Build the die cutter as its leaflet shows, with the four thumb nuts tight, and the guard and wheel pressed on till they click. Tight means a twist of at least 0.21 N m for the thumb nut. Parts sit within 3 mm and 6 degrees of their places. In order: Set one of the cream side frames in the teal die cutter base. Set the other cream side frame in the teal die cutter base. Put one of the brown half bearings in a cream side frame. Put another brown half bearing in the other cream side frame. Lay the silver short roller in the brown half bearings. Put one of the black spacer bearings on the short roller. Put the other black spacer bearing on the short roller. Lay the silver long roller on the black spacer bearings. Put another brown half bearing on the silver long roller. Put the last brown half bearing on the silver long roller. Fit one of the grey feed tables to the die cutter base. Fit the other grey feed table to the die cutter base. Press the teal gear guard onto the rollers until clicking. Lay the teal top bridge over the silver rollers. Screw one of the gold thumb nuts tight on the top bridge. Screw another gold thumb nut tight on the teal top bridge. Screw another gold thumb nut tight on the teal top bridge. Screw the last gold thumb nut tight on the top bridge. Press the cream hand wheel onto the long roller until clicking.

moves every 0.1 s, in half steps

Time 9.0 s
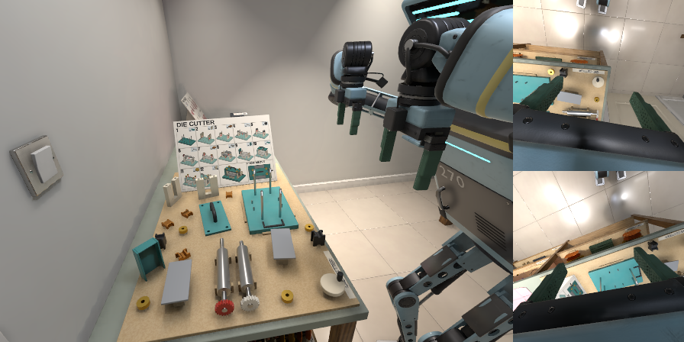C526 R573557443500600499502499400110e590537510 L570553356500600500502500400110e594521286

hold
L493500490
L479500473
L479500473
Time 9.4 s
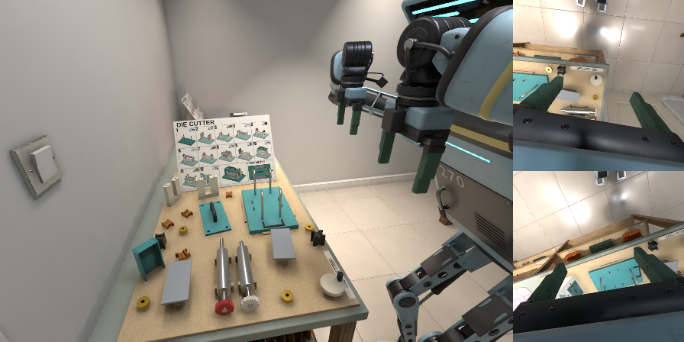C526 R573557444500600499502499400110e590537510 L567553353500600500502500400110e595522284

L490502486
hold
L501500502
hold
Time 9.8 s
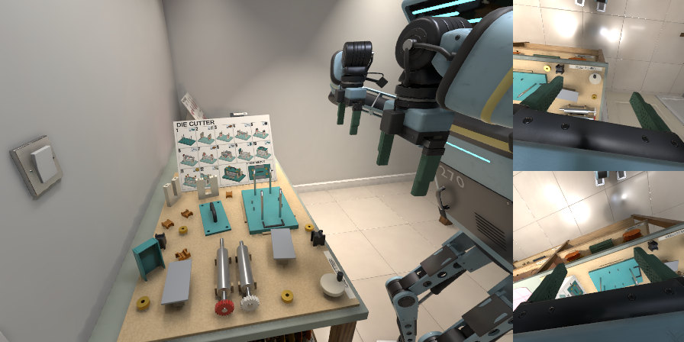C526 R573557444500600499502499400110e590537510 L566553352500600500502500400110e595523284

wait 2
B502498499
B504495497
B507491495
B511487493
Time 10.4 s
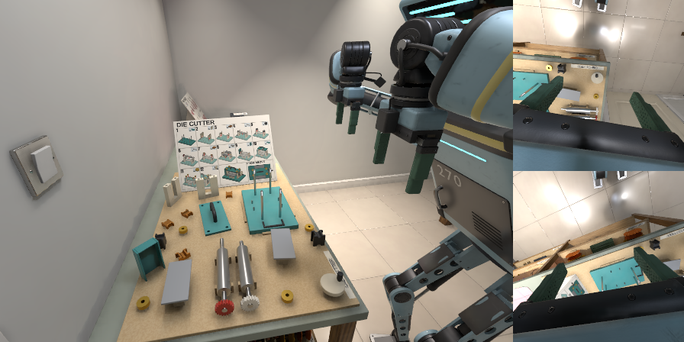C526 R572557446500600499502499400110e589537513 L564553354500600500501500400110e593523286

B513484491
B516481488
B518478487
B520476486
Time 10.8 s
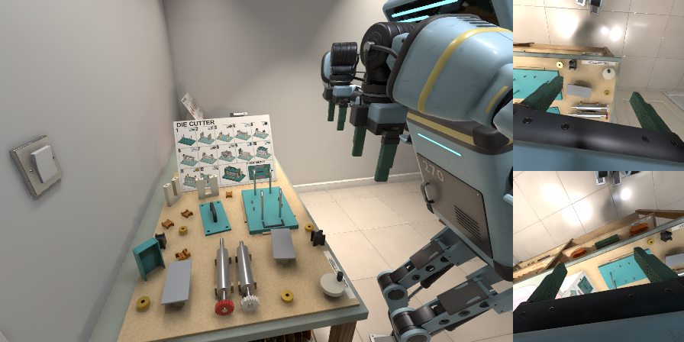C526 R567557456500600499499499400110e586537524 L557553364500600500498500400110e582523297

B522473484
B525470482
B526468481
B528467480
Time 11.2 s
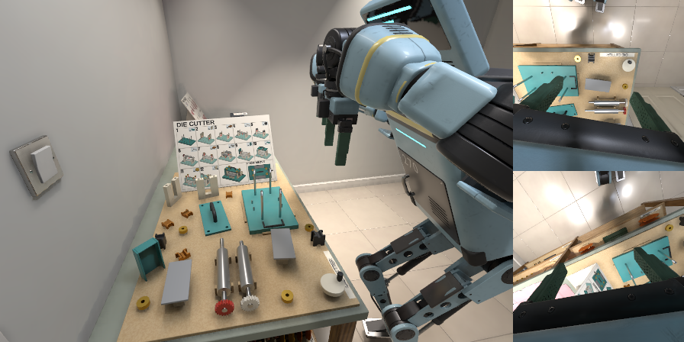C526 R559557476500600499493499400110e582537541 L544553385500600500492500400110e566523315

B529465479
B530464479
B530462478
B531461477
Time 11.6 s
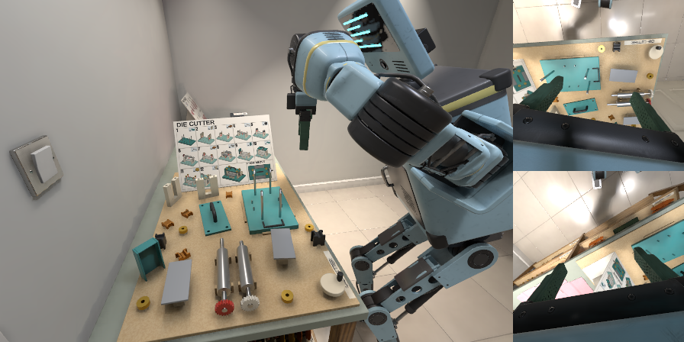C526 R551557499500600499486499401110e579537562 L530553410500600500485500401110e547523338

B531461477
B532461478
B532462478
B531462478
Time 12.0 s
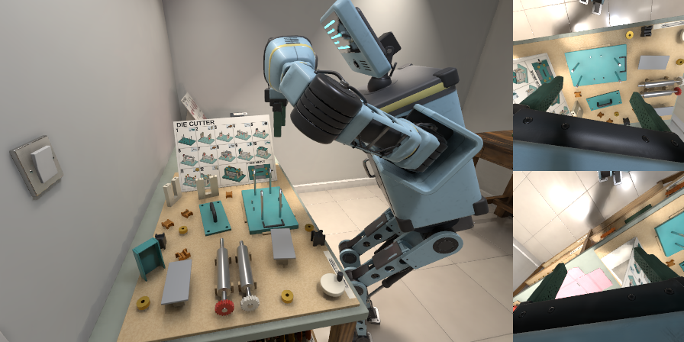C526 R545557525500600499479499402110e576537586 L517553437500600500479500402110e529523364

B530463478
B529465479
B528466480
B526468481
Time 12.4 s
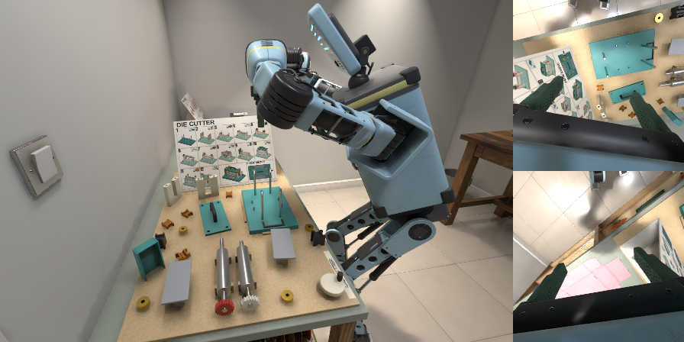C526 R540557548500600499473499404110e576537607 L507553463500600500472500404110e515523389

B525470482
B523472483
B521474485
B519477487
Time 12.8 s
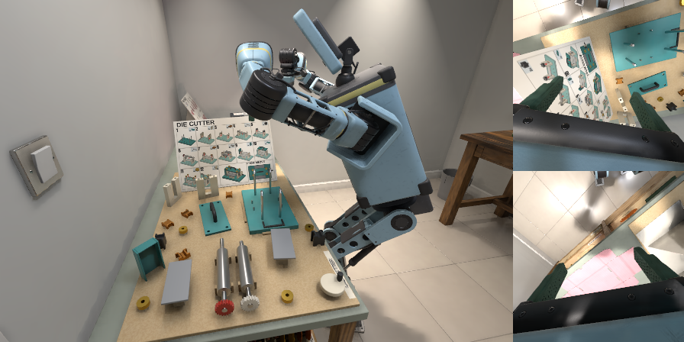C526 R538557568500600499468499405110e577537624 L500553484500600500467500406110e504523410

B516481489
B513484490
B511487492
B508491494
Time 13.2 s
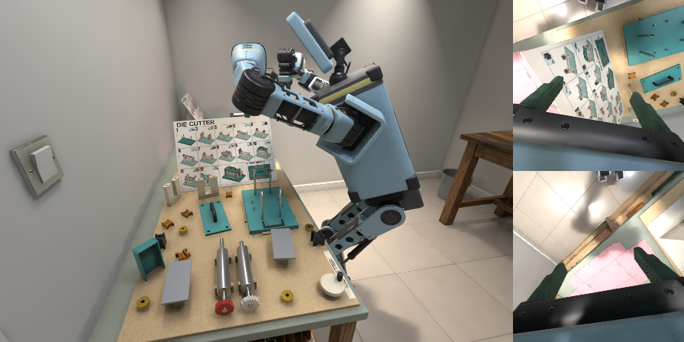C526 R537557579500600499465499406110e578537634 L497553496500600500464500407110e498523422

B505494496
hold
hold
hold
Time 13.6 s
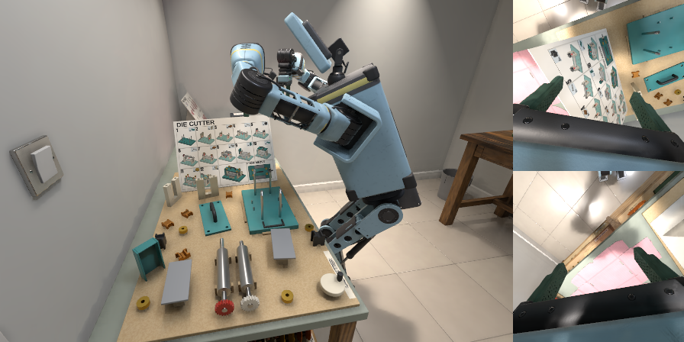C526 R537557581500600499464499407110e578537637 L496553499500600500464500407110e497523425

hold
hold
L477514488
L451528471500498500500
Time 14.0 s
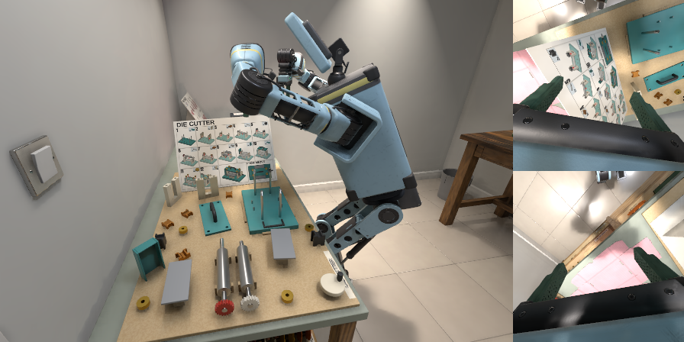C526 R537557581500600499464499407110e578537636 L495553499500600500463500407110e497524424

L430538457500496500500e507516460
L420546451500496500500e510516457
L415548449e505526463
L413550449500498500500
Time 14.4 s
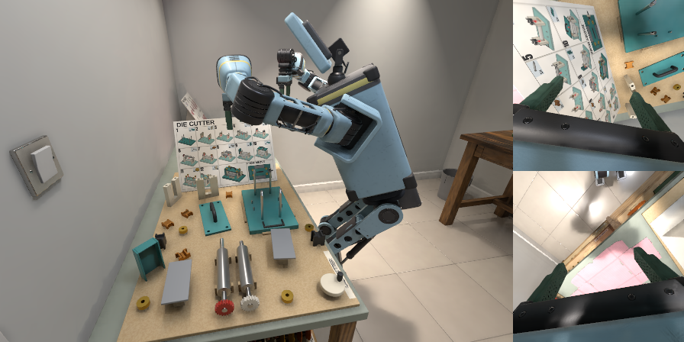C526 R537557581500600499464499407110e578537636 L477564488501600500466500406110e498529415

L411548448501496502500
L413550447501496502500
L413550447498496501500
L415550449498496501500
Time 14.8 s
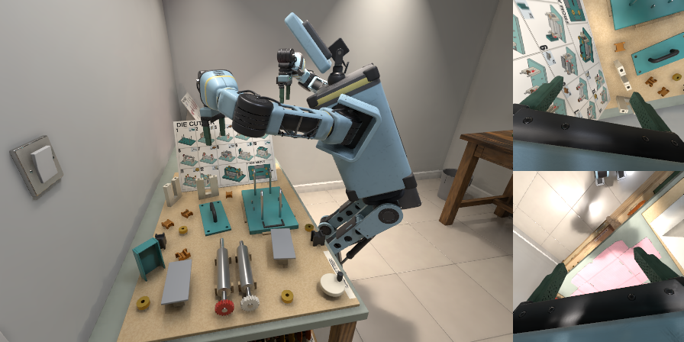C526 R537557581500600499464499407110e578537636 L460573478500600500468500405110e497537411

L413550449501496502500e496520499
L413548449501496502500e494516506
L413548449e488520516
L413550449499496503500e485520526
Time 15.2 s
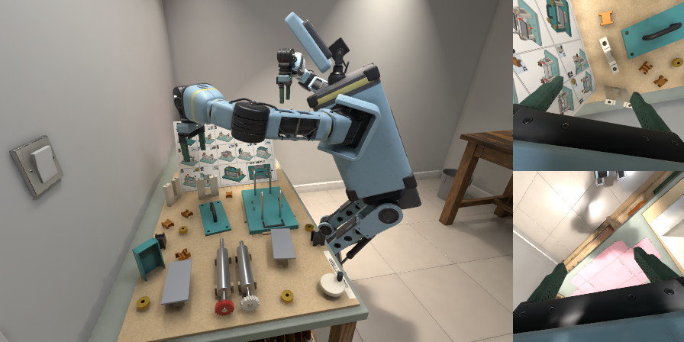C526 R537557581500600499464499407110e578537637 L441584466501600500471500404110e496541413

L414548451
L417544454501498502500
L432538462500498500500
L452528473
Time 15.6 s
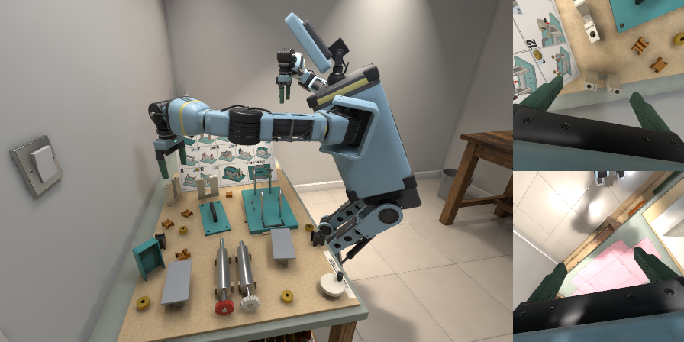C526 R537557581500600499464499407110e578537636 L421596454501600500473500404110e491546423

L474514489499498503500
L491502499
hold
hold
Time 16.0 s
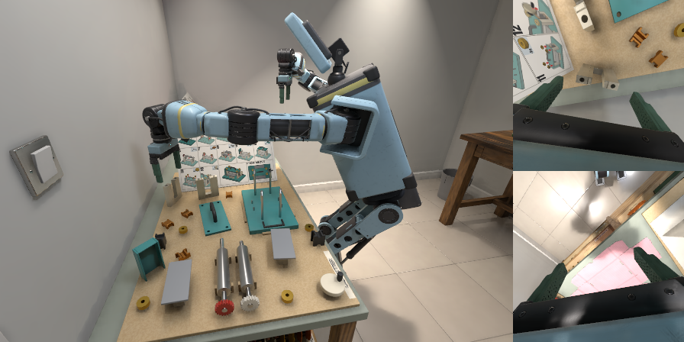C526 R537557581500600499464499407110e578537636 L418597453500600500474500404110e490547426

L497528503
L495554504
L497562503
L498550501
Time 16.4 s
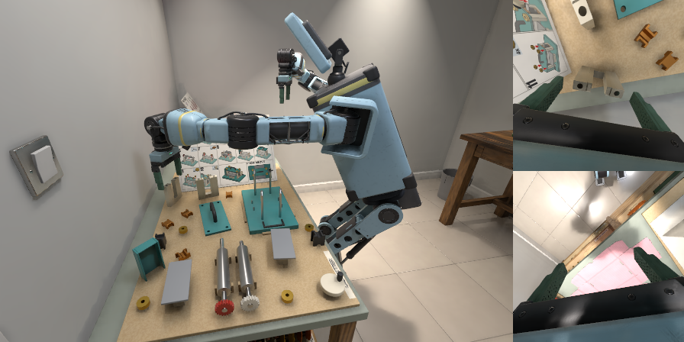C526 R537557581500600499464499407110e578537636 L417607453500600500474500404110e490552426

L500530500
hold
hold
L500500500500500500460
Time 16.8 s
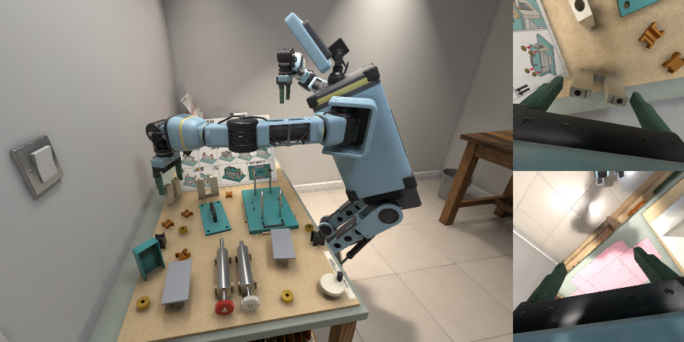C526 R537557581500600499464499407110e578537636 L417610453500600500474500404110e490554426

L500500500500500500460
L500500500500500500460
hold
hold
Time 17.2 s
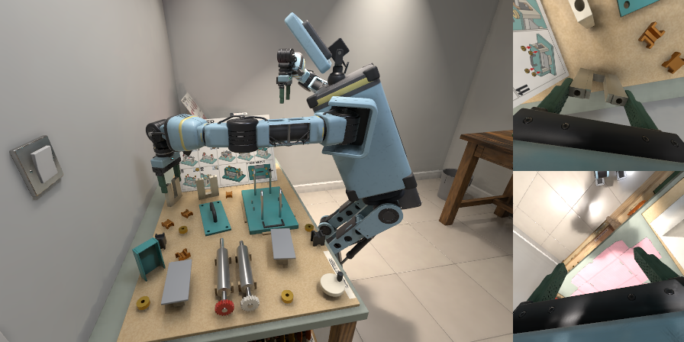C526 R537557581500600499464499407110e578537636 L417610453500600500474500404082e490554426

hold
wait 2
L501474497
L503450489
L507450454
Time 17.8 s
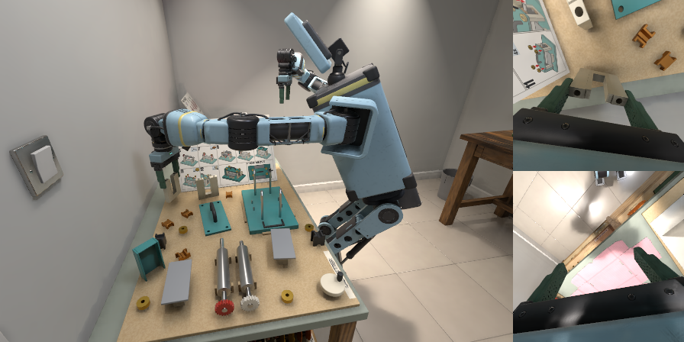C526 R537557581500600499464499407110e578537636 L417604451499600500474500404082e490551425

L515468418
L533484404
L552494419e548494399
L573492471e548492412
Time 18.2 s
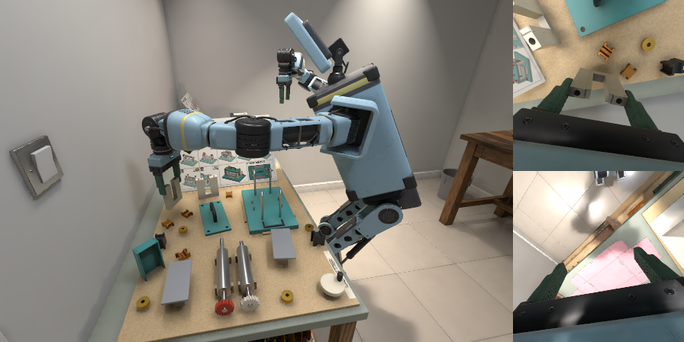C526 R537557581500600499464499407110e578537636 L426600433499600500474499403082e498549407

L585484524502500499500
L576482543
L562486539
L537490526
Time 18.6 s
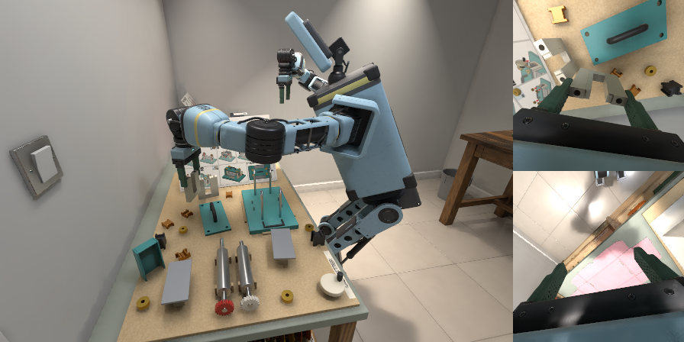C526 R537557581500600499464499407110e578537637 L442597441499600500474500404082e505549396

L514496512
hold
hold
hold
R500502500 L500502500
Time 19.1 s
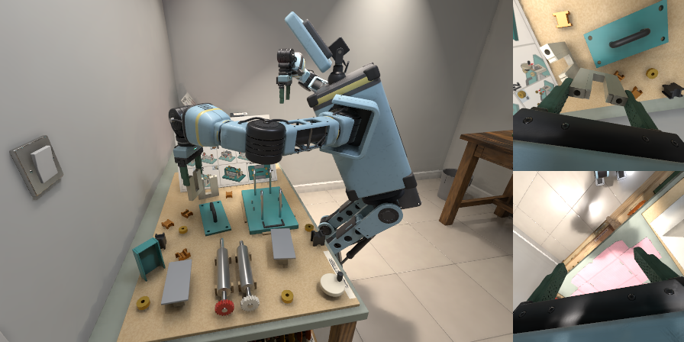C526 R537557581500600499464499407110e578537637 L442597441500600500474500403082e505549395

Le502490499
R500502500e504494501 L500502500e501484502
Re507488502 Le501480502
Re511486503 L500504500e501478504
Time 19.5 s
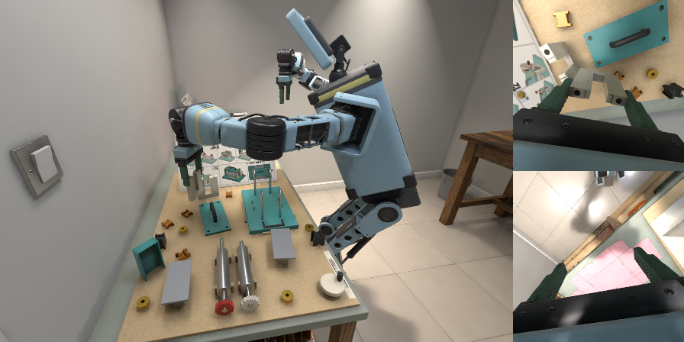C526 R537557581500600499464499407110e579536637 L442597441500600500474500403082e506546395

R500502500e513482502 Le503474503
Re515478502 L500502500e504470505
Re517478501 Le502470508
Re518472499 Le503464510
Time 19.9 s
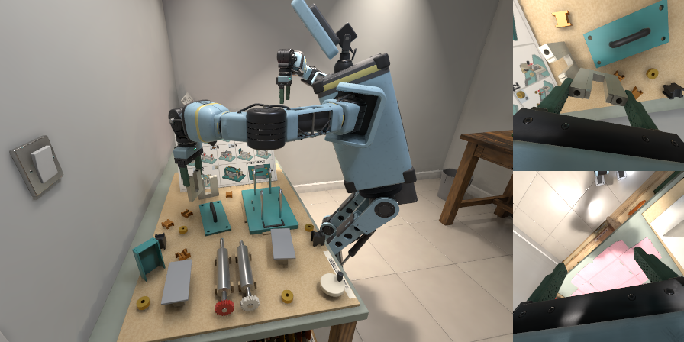C526 R537557581500600499464499407110e582531637 L442598441500600500474500403082e506539396

Re518474499 Le504468511
R498502501e520472496 Le504470513
Re521468494 Le505466517
R500500500e522470491 L500500500e506468519
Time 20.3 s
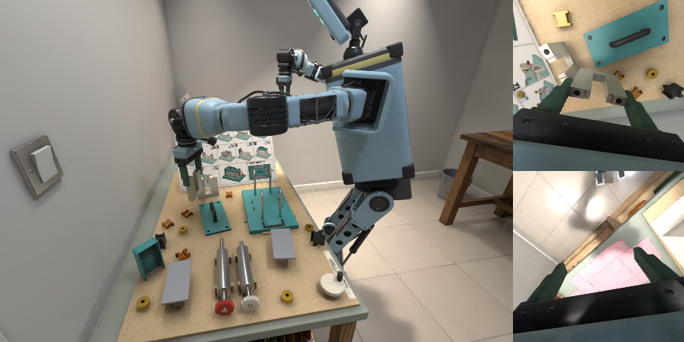C526 R537557581500600499465499407110e587524636 L442597441500600501474500403082e507532399

R502500499e520474492 L502500499e505476517
Re517480493 L502498499e505482515
R500500500 Le504488511
R500494500 L498494501
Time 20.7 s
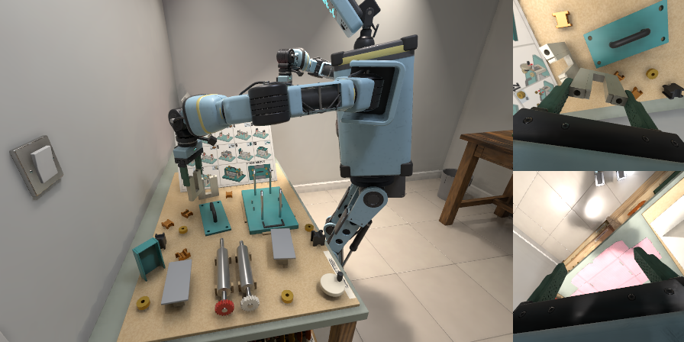C526 R537557581500600499464499407110e590520634 L442597441500600500474500403082e509527403

hold
R500498500 L500498500
hold
hold
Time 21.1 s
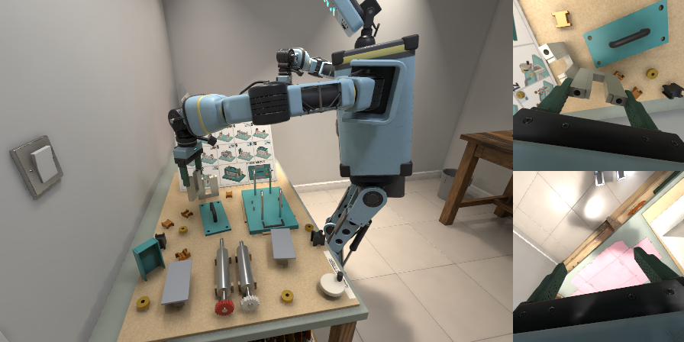C526 R537557581500600499465499407110e590520634 L442597441500600500474500403082e509528403

hold
L500468500500512500500
L504436499500524500500
L519412494500532500500e516462478
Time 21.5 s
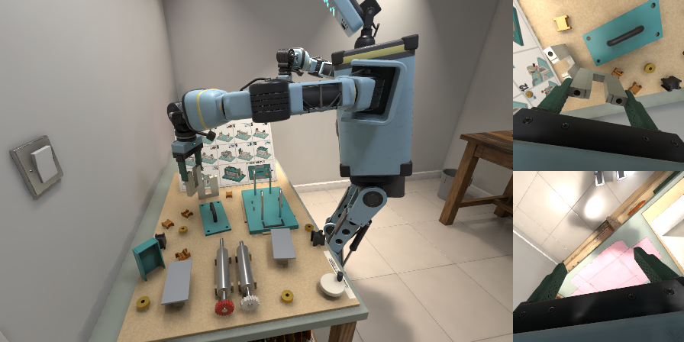C526 R537557581500600499464499407110e590519634 L443591441500600500465500406082e509525402

L540410486500538500500e529462460
L566428476500542500500e544474438
L590460466499542498500e556492424
L599478461500542500500e567504419
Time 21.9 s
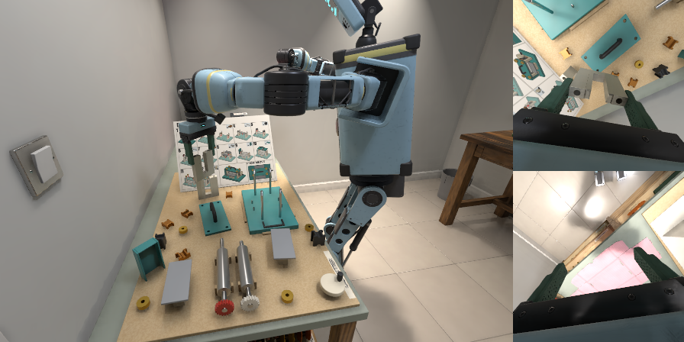C526 R537557581500600499464499407110e591519634 L456576436499600500438500421082e519519389

L605492459499542498500e575510423
L607498459499542498500
L607498461499542498500
L607502459499542498500
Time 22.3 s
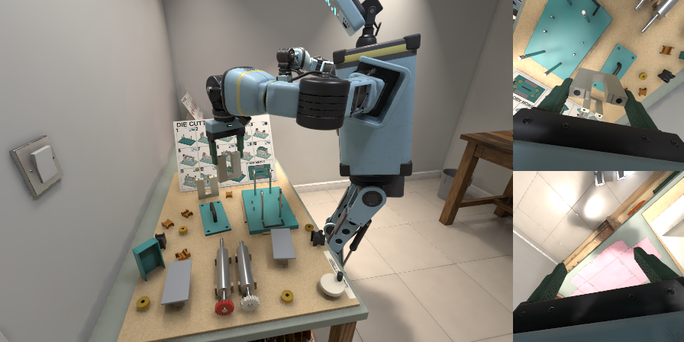C526 R537557581500600499464499407110e591519634 L480575427499600500416499445082e536523373

L605500459499542498500
L603500460499542498500
L600500463499540498500
L581500471499532498500e579528471
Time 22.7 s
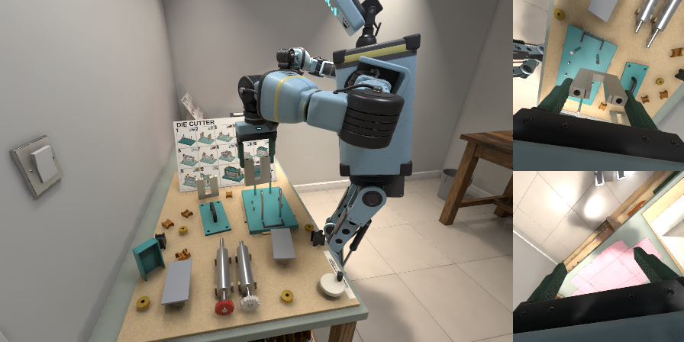C526 R537557581500600499464499407110e591519634 L499575419499600499404499471082e556529363

L560500477499524498500
L530500489
L510500497
hold
